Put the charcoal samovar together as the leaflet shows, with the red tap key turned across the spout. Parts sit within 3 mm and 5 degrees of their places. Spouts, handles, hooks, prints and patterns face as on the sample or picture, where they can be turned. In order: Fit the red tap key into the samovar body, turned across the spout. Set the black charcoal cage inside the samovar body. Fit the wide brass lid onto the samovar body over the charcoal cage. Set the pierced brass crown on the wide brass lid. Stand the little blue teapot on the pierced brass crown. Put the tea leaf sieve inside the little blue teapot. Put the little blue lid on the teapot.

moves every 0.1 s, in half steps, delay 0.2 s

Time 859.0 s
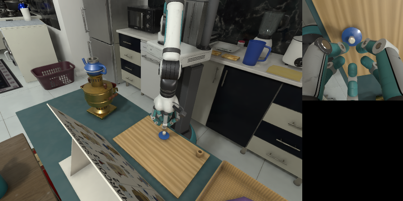C535 R523623378500600501407500538031t500477647i522493646m514519646r487518646l479493646e528485445

R502508502
R500502502
hold
hold
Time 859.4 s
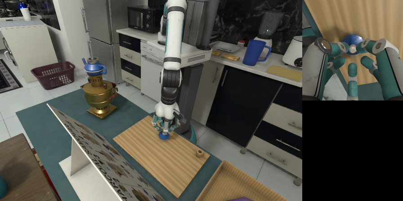C535 R523628377500600500408500539031t500477647i522493646m514519646r487518646l479493646e529487443

R501506504
R501518504
R500524502
R500522502t500503499i499500500m499499500r501499500l501500500
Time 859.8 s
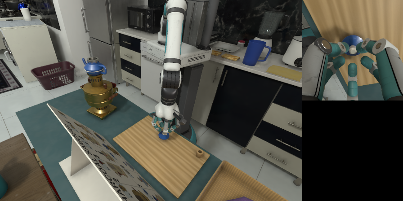C535 R523630378500600500408500539031t500477647i522493646m514519646r487518646l479493646e528488442

R500518502t500506499i496501500m497497500r503497500l504501500
R500512502t500505500
R500506502t500504500i496501500m497496500r503496500l505501500
Rt500504500i495502500m498496500r503496500l505502500
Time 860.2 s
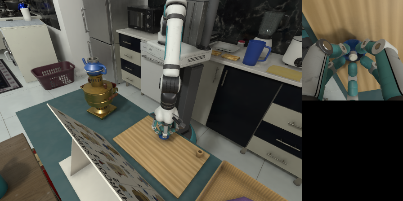C535 R523634377500600500408500539024t500481646i519494647m512517646r488516646l481494647e528491440

Rt500505500m498496500r503496500l505502500
Ri495502500m497496500r503496500l505502500
Rt500504500i495502500m497496500r503496500l505502500
R500496502t500499500i495501500m499500500r500499500l502501500
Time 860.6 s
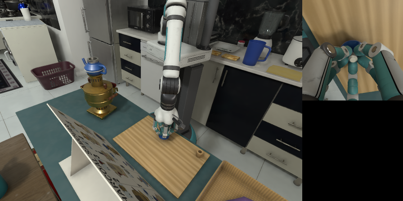C535 R523635377500600500408500539015t500486647i515495647m509513647r491513647l486496647e528491440

R500492502t500503498i496501497m497497497r503496497l505501497
R500486502t500507496i491503494m494492494r506491494l510503494
R499468504t500511494i487504491m492488492r509487491l515505491
R493452507l514505491
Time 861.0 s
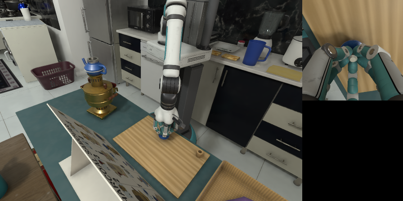C535 R523633377500600500408500539013t500486646i513496647m508512646r492512647l487496647e528490440

R482432513t500509495
R469420519
R456414526r508489492
R448416531
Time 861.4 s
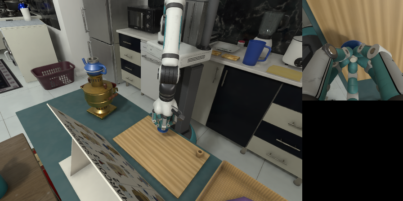C535 R519620380500600500408500539011t500487646i513496646m508511646r492511647l488496647e527481448

R445416534
R441418536
R438422539
R435424537
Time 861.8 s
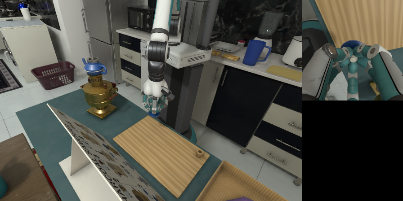C535 R507602386500600500408500539011t500487646i513496646m509511646r492511646l488496646e523471461

R435426537
R434428539
R432430542
R430432542
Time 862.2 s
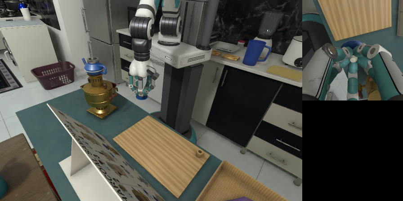C535 R493586394500600499408500539011t500487646i513496646m509511646r492511646l488496646e521464473

R430432542
R430434542
R428436542
R426438543
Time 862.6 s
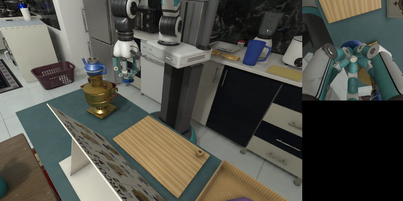C535 R477572403500600500408500539011t500487646i513496646m509511646r492511646l488496646e519460483

R424440545
R422442545
R421448548
R421452548
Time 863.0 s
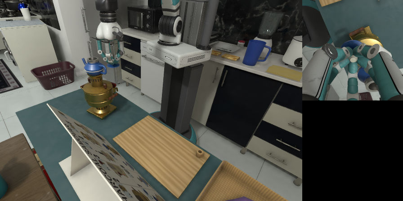C535 R461559412500600500408500539011t500487646i513496646m509511646r492511646l488496646e517459489

R422464545
R428480542
R445502534
R464522524
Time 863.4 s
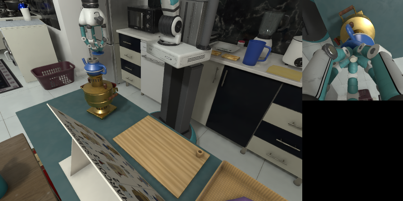C535 R444551422500600500408500539011t500487646i513496646m509511646r492511646l488496646e513459491

R482524513
R495518507
R503508504
hold
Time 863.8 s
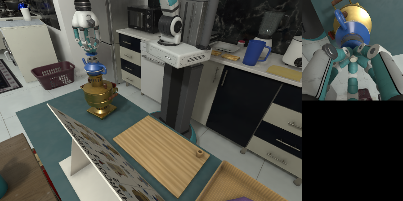C535 R438556425500600500408500539011t500487646i513496646m509511646r492511646l488496646e510460490

R500498502
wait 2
Ri487504492m491490493r508489492l513504492
R501502504
R501506504500500498500
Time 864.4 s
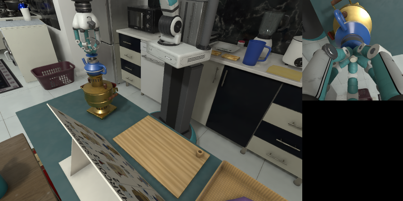C535 R439556425500600500408500539011t500487646i513496646m509511646r492511646l488496646e510460490

R501510506
R501512504
R501514504
R501512504
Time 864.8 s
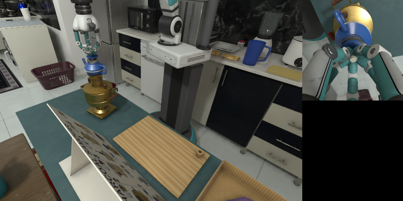C535 R439559425501600500408501539011t500487646i513496646m508511646r492511646l488496646e509461489

R501508504
R501502504498500498500
hold
R500500502500500500500
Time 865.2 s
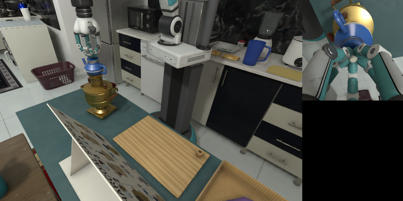C535 R439561425501600500408501539011t500487646i513496646m508511646r492511646l488496646e509461489

hold
hold
hold
Rt500504498i493502496m496495497r504494496l507503496
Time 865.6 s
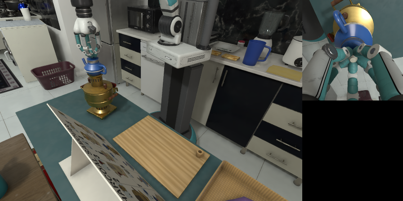C535 R439561425501600500408501539014t500486647i514496647m509512647r491512647l487496647e509461489

Rt500501500i499500500m500499500r501500500l501500500
Rt500499500i501500500m500501500r500501500l499500500
Rm500501500
Rt500499499i501500499m500501499r500500499l499500499
Rt500499500m501501500r499501500
Rt500496500i504499500m502503500r498503500l497499500
R501498504m502503500r498503500l496499500
Ri502499500m501502500
Rr499501500
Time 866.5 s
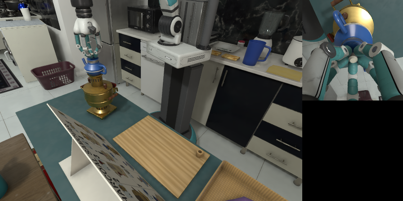C535 R439561425502600500408501539020t500483646i517495646m510515646r490515647l484495646e509461489

R501492504t500497500i503499500m502502500r498502500l496499500
R500482502t500493500i506498500m504505500r496505500l494498500
R501464504t500490500i509497500m506507500r494507500l491497500
R503442506t500489500i511496500m507509500r493509500l489496500
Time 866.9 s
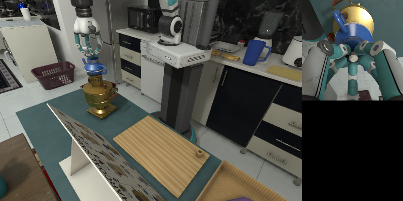C535 R439559425501600500408501539026t500479646i520494646m512517646r488517646l480494646e509461489

R513432514t500489500i512496500m507510500r493510500l488496500
R527438526t500489500i512496500m507510500r493510500l488496500
R543454541t500491500m505508500r495508500
R560474555
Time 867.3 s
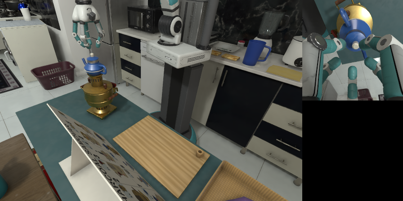C535 R441547427501600499408501539053t500465646i533490646m520527646r480527646l467489646e514458494

R562488557
R553496550
R539498538
R524500524
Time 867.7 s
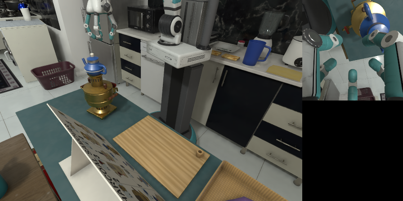C535 R454543438501600499408501539064t500460646i537488646m523532646r477532646l463488646e526455504

R513500514
R505500507
hold
R500498502
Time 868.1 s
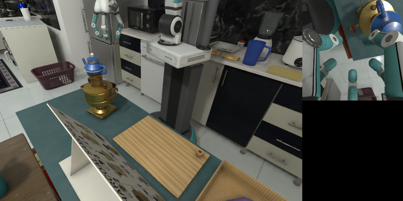C535 R457544442501600499408501539064t500460646i537488646m523532646r477532646l463488646e530454508

hold
hold
hold
hold
